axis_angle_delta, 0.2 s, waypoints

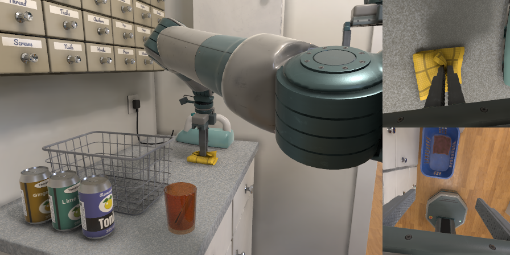R 596 91 1237, 0 0 -100, 0 -100 0, 128. L 712 603 940, 17 7 -98, 98 -1 17, 6. Camera -260 272 1254, 91 36 -21, 36 -93 -2

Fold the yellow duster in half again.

right position: 0.0 0.0 0.0; rotation: 0.68 -0.73 0.07 0.1
left position: 0.1 0.0 0.1; gripper: 2.6
